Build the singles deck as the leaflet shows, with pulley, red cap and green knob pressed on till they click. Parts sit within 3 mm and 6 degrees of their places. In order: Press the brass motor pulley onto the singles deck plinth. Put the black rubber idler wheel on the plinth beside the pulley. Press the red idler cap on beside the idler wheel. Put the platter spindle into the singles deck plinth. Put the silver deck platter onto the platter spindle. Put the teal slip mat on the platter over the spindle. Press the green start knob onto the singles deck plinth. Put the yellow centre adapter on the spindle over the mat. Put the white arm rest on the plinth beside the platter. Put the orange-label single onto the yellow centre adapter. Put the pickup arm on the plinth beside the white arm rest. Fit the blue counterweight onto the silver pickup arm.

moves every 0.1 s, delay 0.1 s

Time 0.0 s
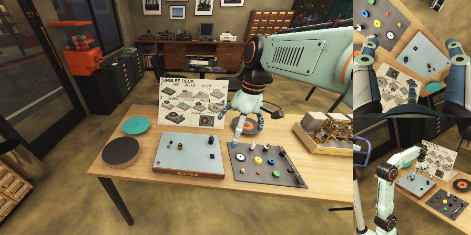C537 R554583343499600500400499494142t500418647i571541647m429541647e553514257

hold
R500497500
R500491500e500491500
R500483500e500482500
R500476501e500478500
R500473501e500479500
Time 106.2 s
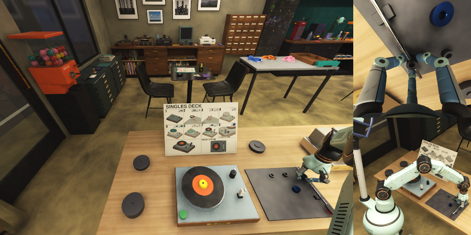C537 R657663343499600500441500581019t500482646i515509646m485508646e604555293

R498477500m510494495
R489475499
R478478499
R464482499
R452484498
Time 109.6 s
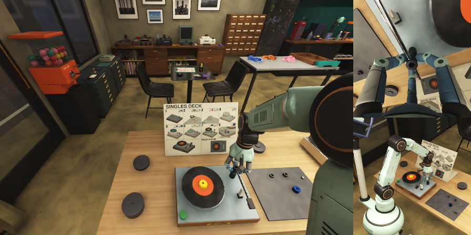C537 R566642340500600494438505579019t500482646i515509646m485508646e557523280

R500507500
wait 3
R500501500t500505498i495497498m505498498
R500502500t500500501i499500500m501500500
Rt500498500i502501500m498501500
R500499500t500496500i504502500m496502500
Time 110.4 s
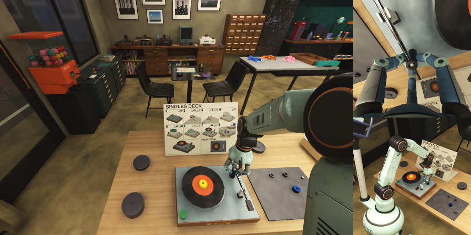C537 R566645340500600494438504579022t500481647i516509646m484509646e557524281

R500487500t500495499i505503500m495503500
R501473500t500498500i502501500m498501500
R507469499500503500500t500491500i508505500m491506500
R515473498500509500500m492505500
R529483496501523499500
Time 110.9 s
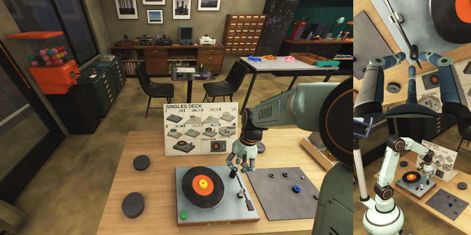C537 R571632339499600495447504585043t500470647i525515646m475515646e557520274

R542492494501538498500
R550498493501545499500m499500500
R553500492501546499500
R554501492501546498500
R554501492500544498500
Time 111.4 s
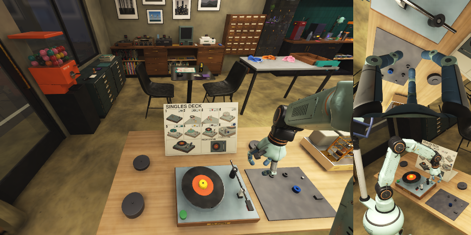C537 R598631335498600498528503596046t500469646i527516646m473515646e565520273

R553501492500539498500
R553502492501534498500
R555503491501532498500
R554504491501531498500
R548511491502530498500
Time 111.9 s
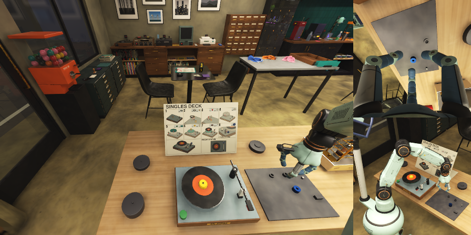C537 R625632331499600499576501565046t500469646i527516646m473515646e578525276

R539516491505528498500
R525516493512518499500
R512513494519506499500
R505511494522500498500
R503511495523499497500
